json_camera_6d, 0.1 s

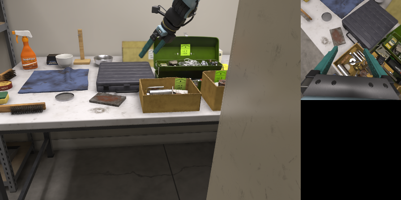R -4 -193 1010, -50 54 68, 63 -31 71, 80. Camera 1288, 2 -90 -43
{"arm": {"position": [-0.004, -0.193, 1.010], "rotation": [-0.589, -0.786, 0.186, 0.633, -0.306, 0.711], "gripper": 0.080}}

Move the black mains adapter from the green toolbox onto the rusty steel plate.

{"arm": {"position": [0.030, -0.198, 1.048], "rotation": [-0.514, -0.812, 0.277, 0.747, -0.265, 0.610], "gripper": 0.080}}
